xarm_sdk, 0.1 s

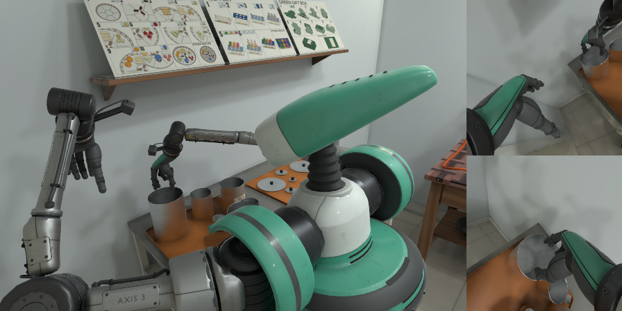R 620 99 213, -13 -4 -99, 93 34 -14, 65, tips 15 21 125, 21 101 126, 4 101 125, -12 55 97, -19 34 62. L 445 342 395, 0 0 -100, -100 0 0, 96, tips 15 12 123, 21 -106 124, 4 -106 125, -13 -107 122, -28 -104 102. Base. Camera -222 442 664, 73 -57 -37, -64 -77 -7
right.set_servo_cartesian([620.2, 99.1, 213.3, -172.2, -0.5, 110.0])
right.set_gripper_position(577)
right.move_thumb(15.0, 20.9, 124.8)
right.move_index(21.0, 101.0, 125.6)
right.move_middle(3.8, 101.0, 125.4)
right.move_ring(-11.6, 54.9, 96.8)
right.move_little(-19.0, 34.0, 62.1)
left.set_servo_cartesian([445.2, 341.5, 394.7, -179.9, -0.1, -90.0])
left.set_gripper_position(850)
left.move_thumb(15.0, 12.0, 123.1)
left.move_index(21.1, -105.7, 124.2)
left.move_middle(4.0, -106.2, 125.3)
left.move_ring(-12.5, -106.9, 121.5)
left.move_little(-28.1, -104.4, 102.2)
base.move(0.0, 0.0, 0.0)

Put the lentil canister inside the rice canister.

right.set_servo_cartesian([621.0, 100.3, 205.3, -172.2, -0.5, 110.0])
right.set_gripper_position(575)
right.move_thumb(15.0, 20.5, 124.3)
right.move_index(21.0, 100.2, 125.6)
right.move_middle(3.7, 101.2, 125.4)
right.move_ring(-11.6, 64.4, 102.9)
right.move_little(-18.6, 34.3, 62.1)
left.set_servo_cartesian([445.1, 341.7, 394.6, -179.9, -0.1, -90.0])
